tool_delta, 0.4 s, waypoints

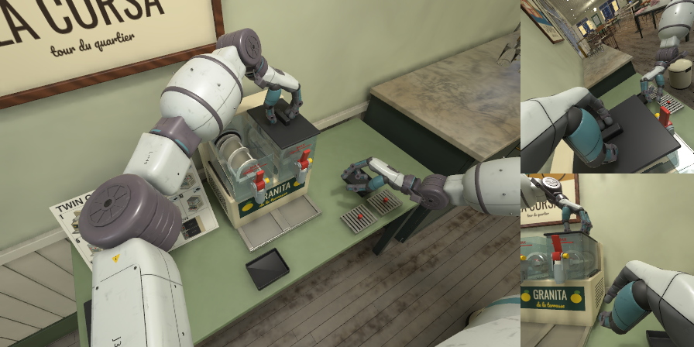R 295 710 575, -74 66 11, -29 -47 83, 9, tips 21 38 153, 23 80 155, 9 54 93. L 57 490 665, 1 100 1, -86 2 -50, 41, tips 22 -25 153, 33 -86 154, 9 -87 154. Base. Camera 869, -2 75 66, 100 2 0

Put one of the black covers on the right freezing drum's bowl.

R500500501499500499500t500500500i500499500m500500500 L500500476501500500499t500498501i500500500m500500500 B500500500
